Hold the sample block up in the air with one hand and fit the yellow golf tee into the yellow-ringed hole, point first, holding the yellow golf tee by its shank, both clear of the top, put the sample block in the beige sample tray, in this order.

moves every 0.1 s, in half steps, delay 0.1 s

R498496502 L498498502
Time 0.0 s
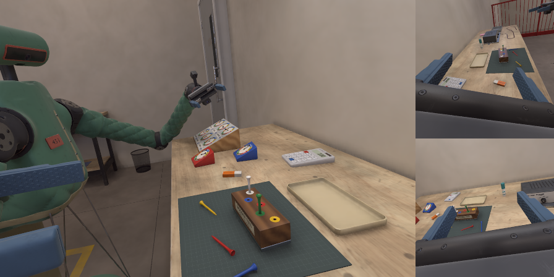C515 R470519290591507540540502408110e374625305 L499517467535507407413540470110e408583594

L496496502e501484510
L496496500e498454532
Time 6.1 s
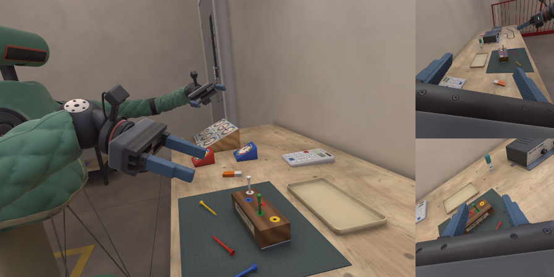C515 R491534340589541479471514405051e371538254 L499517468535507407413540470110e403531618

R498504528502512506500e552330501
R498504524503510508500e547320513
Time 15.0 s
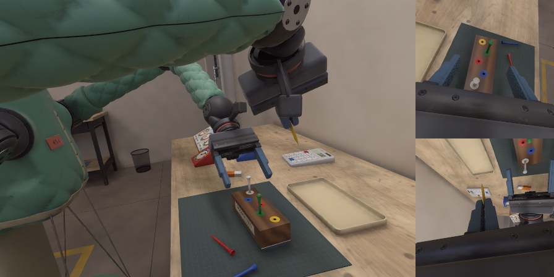C515 R533524351529575559405531507004e402495264 L514561360519560423403500476085e455472509

L501558484
L499548492
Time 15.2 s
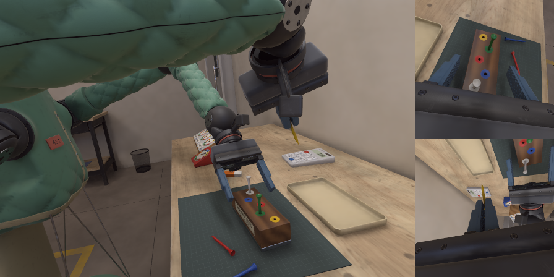C515 R533524350529575559405531507004e402495264 L514566359519560423403500476085e457477506

R496494504 L498536498
L496524500
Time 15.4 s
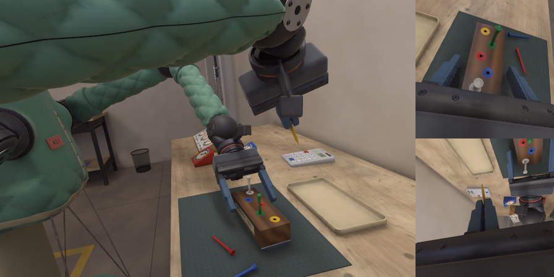C515 R533524351529575560405531507004e402495264 L514571359519560423403500476085e457479505

L498514502
L498504502
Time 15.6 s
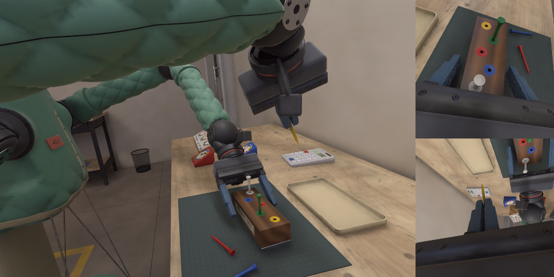C515 R533524351529575559405531507004e402494264 L514573359519560423403500476085e458481505

hold
hold
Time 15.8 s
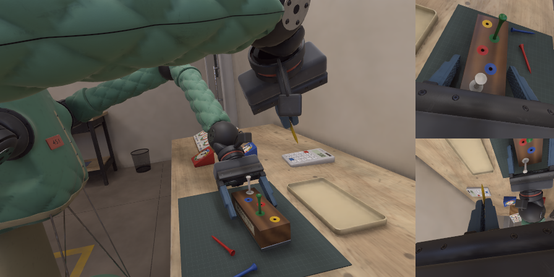C515 R533524351529575559405531507004e402494264 L514573358520560423403500475085e458481505

hold
hold
L496496500
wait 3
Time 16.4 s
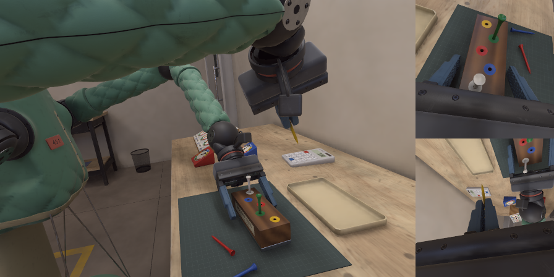C515 R533524351529575559405531507004e402494265 L514573358520560423403500475085e458481505

L498496502500500500460
L498496502500500500460
L498496500500500500460
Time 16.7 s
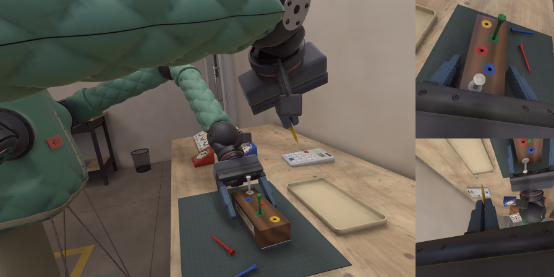C515 R533524351529575559405531507004e402494265 L514573358519560423403500475060e458481505

L496496500500500500460
L496496500500500498490
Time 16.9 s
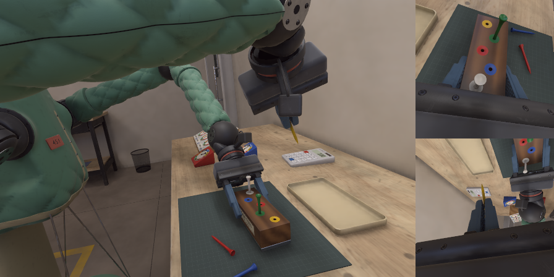C515 R533524351529575559405531507004e402494265 L514573358519560423403500475060e458481505

L496496500500500500490
R496496500502502502500 L496486500500500500490
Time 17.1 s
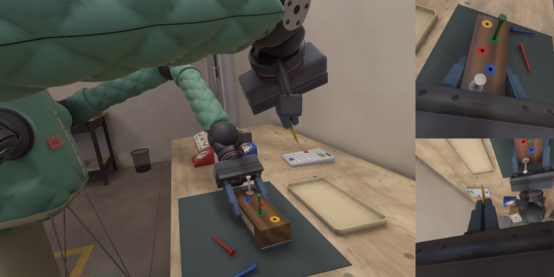C515 R533524351529575559405531507004e402494264 L514573358520560423403500475060e458481505

R494496498502504504500 L498470502
R490496497504508506500 L506442506500504496500e505514514
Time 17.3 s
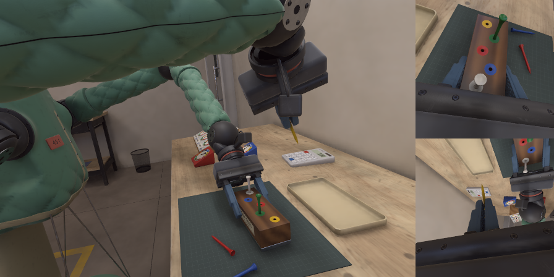C515 R533524350529575560405530509004e402495264 L514572358519561423403500476060e457479504

R486496495507512508500 L523414514497512492500e511534539
R484496495507516512500 L538398524495520488500
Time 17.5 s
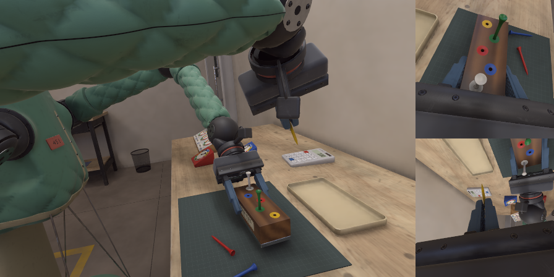C515 R532524350530574560405528512004e400495264 L516566359519561423403502478060e457479508

R484498493509520515500 L554402530495522486500
R483500491509520515500 L552422529495520486500
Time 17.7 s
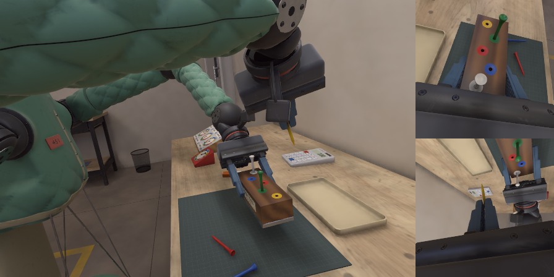C515 R530524349530574560405523519004e399496263 L520556361514560421401506486060e459485515

R485502489509518513500 L535444520495514490500
R487502491507516512500 L519462511497508492500
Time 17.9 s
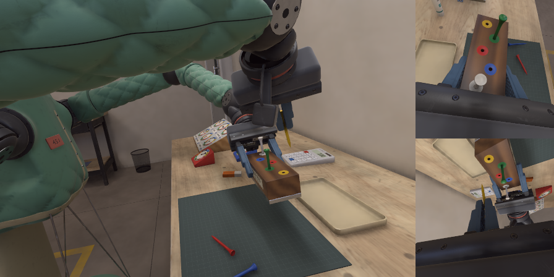C515 R529524348530573561405517527004e397497262 L526550364512559420401510493060e460490518

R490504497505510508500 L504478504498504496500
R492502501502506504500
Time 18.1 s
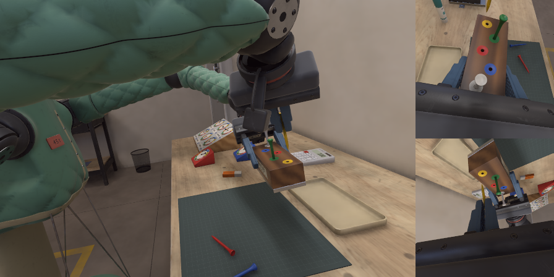C515 R528525347531573561406512533004e396498261 L527547365511559420401512496060e460490518

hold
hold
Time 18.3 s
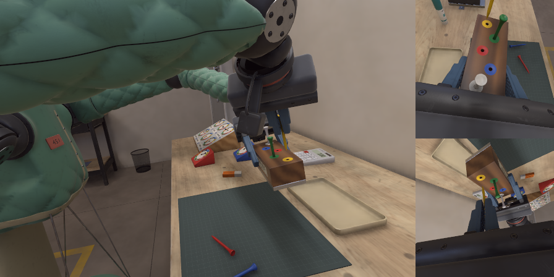C515 R528526347531573561407511534004e396498261 L527547364510559420401512496060e460491518

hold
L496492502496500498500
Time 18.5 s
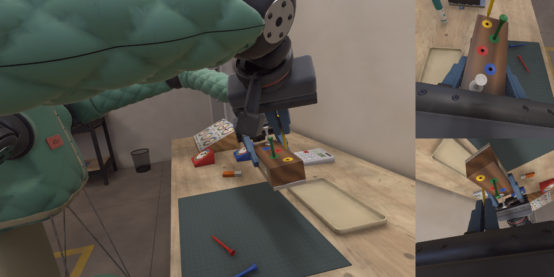C515 R528526347531573561407511534004e396498261 L527547365511559420401512496060e460491518

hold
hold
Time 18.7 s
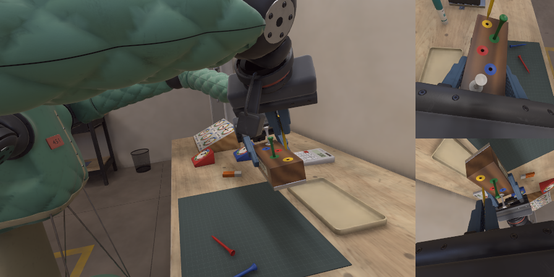C515 R528526347531573561407511534004e396498261 L527547365511558419401512495060e460491519

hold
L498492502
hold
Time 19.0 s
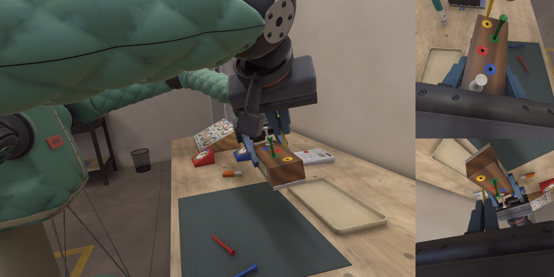C515 R528526347531573561407511534004e396498261 L527547365511558419401512495060e460491519

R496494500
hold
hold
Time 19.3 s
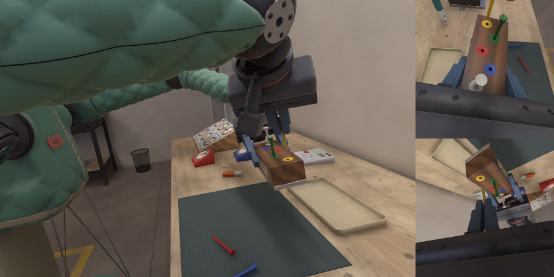C515 R528526347531573561407511534004e395498261 L527547364511558419401512495060e460491519

hold
R499496508496500500500
R503496512492500503500
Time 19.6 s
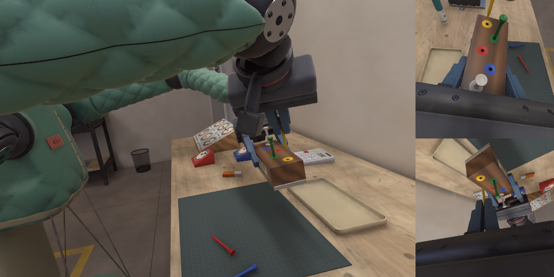C515 R528526347531573561407511534004e396498261 L527547364511558419401512495060e460491519

R507496520488500503500e537478520
R512496523486502505500
